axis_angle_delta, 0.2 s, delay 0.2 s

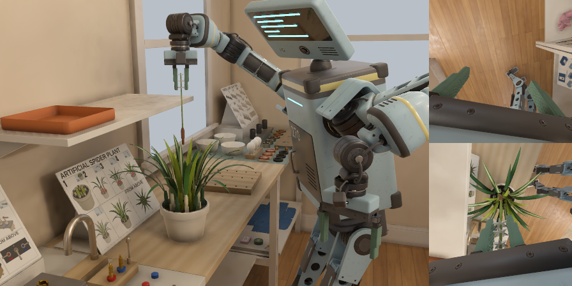R 482 -115 516, 1 6 -100, -100 -1 -1, 23. L 137 524 227, -1 2 -100, 63 -78 -2, 110. Base. Camera 517 1375 686, -9 -97 -24, -99 10 -2

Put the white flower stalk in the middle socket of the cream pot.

right position: 0.6 5.7 -6.2; rotation: 0.10 -0.04 0.99 3.3; gripper: 1.5
left position: 0.0 0.0 0.0
base: 0.0 0.0 0.0
